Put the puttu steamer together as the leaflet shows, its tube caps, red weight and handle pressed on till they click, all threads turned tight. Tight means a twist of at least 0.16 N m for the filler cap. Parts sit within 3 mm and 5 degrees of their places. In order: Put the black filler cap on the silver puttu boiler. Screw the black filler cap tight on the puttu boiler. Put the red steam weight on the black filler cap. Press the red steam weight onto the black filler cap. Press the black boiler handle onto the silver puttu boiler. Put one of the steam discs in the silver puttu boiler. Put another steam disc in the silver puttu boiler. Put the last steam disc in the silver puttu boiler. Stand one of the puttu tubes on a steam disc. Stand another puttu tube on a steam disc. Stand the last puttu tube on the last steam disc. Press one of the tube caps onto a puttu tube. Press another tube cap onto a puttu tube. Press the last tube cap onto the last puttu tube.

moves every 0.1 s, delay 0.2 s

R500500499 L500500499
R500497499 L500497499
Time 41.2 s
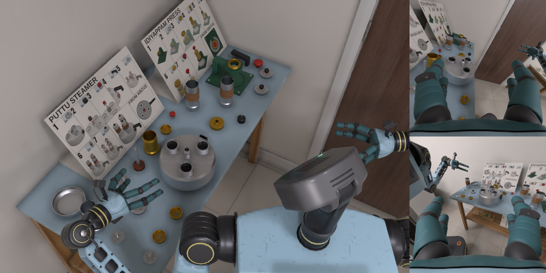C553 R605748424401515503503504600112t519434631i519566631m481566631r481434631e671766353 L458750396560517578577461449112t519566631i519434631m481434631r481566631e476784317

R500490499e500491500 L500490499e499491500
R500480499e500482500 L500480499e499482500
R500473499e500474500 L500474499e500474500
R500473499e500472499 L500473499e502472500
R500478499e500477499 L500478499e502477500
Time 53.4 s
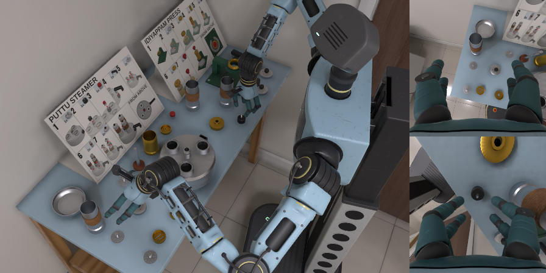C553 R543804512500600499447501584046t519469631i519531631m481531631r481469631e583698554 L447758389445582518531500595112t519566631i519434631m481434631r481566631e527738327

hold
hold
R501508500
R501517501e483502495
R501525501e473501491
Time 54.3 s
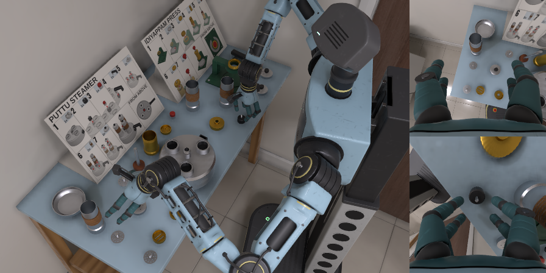C553 R544812513500600500447500585042t519471631i519529631m481529631r481471631e575700552 L447758389445582518531500595112t519566631i519434631m481434631r481566631e527738327

Rt500506500i500495500m500495500r500506500
Rt500506500i500495500m500495500r500506500
Rt500506500i500495500m500495500r500506500
Rt500500499i500501500m500495500r500506500
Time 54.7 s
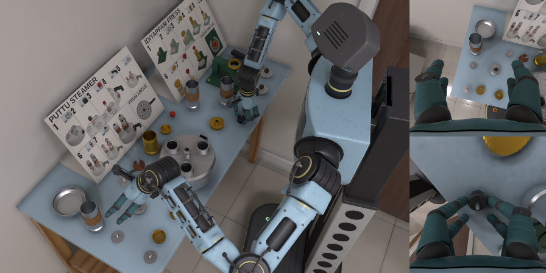C553 R544816513501600500447500585030t519478631i519524631m481523631r481477631e573702551 L447758389445582518531500595112t519566631i519434631m481434631r481566631e527738327

Rt500500499m500495500r500506500
Rm500495500r500506499
Ri500499500m500495500r500506500
Ri500499500m500495500r500505500
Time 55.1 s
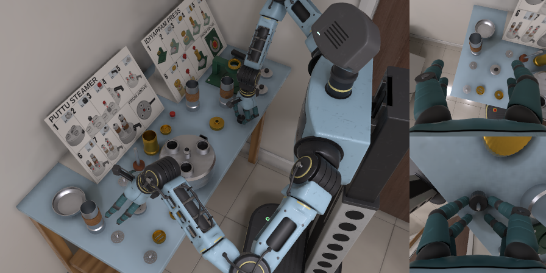C553 R543816513501600500447500585030t519478631i519525631m481518631r481484631e573702551 L447758389445582518531500595112t519566631i519434631m481434631r481566631e527738327

Rm500495500r500505500
Rm500495500r500505500
Rm500495500r500505500
Rm500495500r500505500
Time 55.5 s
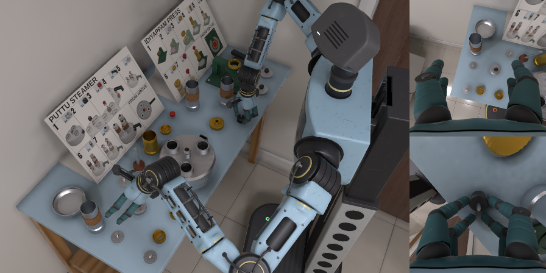C553 R543816513501600500447500585030t519479631i519525631m481512631r481490631e573702551 L447758389445582518531500595112t519566631i519434631m481434631r481566631e527738327

Rm500495500r500504500
Rm500495500
Rt500506498i500490497m500492496r500509495
Rt500517494i500473490m500477486r500524485
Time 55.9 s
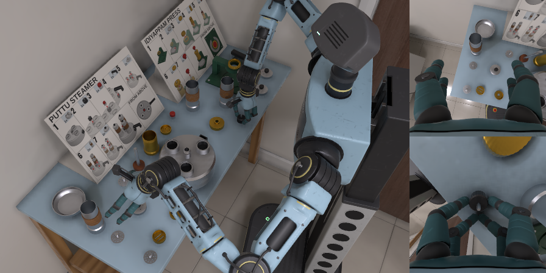C553 R543816513501600500447500585030t519479631i519525631m481508631r481494632e573702551 L447758389445582518531500595112t519566631i519434631m481434631r481566631e527738327

Rt500526488i500460479m500466473r500536472
R501498500t500527486i500459476m500464470r500537469
R501492500i500459476
R501483500
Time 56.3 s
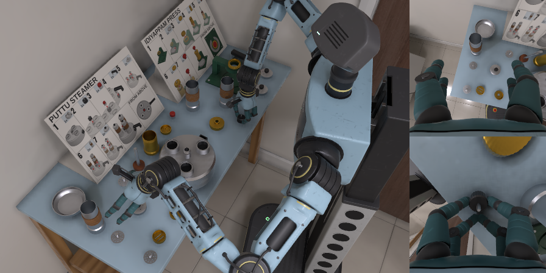C553 R543816513501600500447500585025t519481630i519522631m481505630r481496630e573702551 L447758389445582518531500595112t519566631i519434631m481434631r481566631e527738327

R501470500
R501457500
R502446501
R503438501
